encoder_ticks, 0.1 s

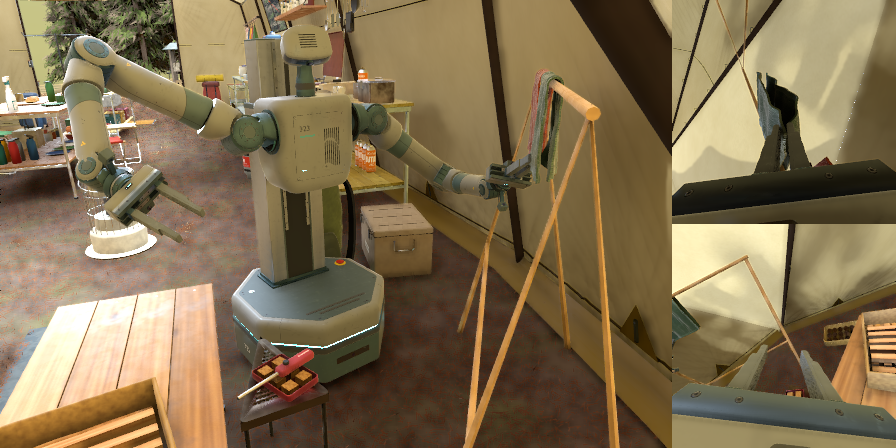R joints 17 126 -59 116 51 40 -105, 473 -549 769, 82 46 -34, 24 -82 -52, 60. L joints 3 53 -8 113 -131 -22 -158, 633 378 785, 76 -36 54, 55 81 -23, 13. Torso joints 349. Camera 1395 -799 1084, -78 52 -34, 57 82 -4
2243,3478,1373,3367,2625,2501,854,60,2086,2650,1957,3329,554,1796,253,13,349

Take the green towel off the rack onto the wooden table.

2243,3478,1373,3367,2625,2501,854,60,2086,2656,1954,3322,553,1787,260,0,349
